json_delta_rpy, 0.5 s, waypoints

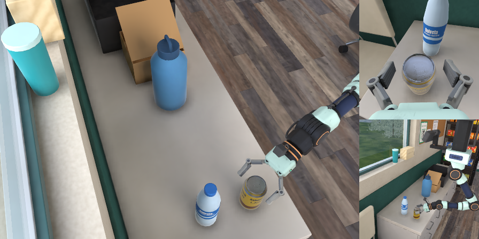R 273 88 105, 87 29 -41, 32 -95 0, 96. Camera 597 378 992, -20 -54 -82, -94 35 0

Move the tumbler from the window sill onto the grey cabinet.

{"arm": {"position": {"x": 94.7, "y": -30.2, "z": 129.6}, "rotation": {"roll": 1.2, "pitch": -3.7, "yaw": -3.4}}}
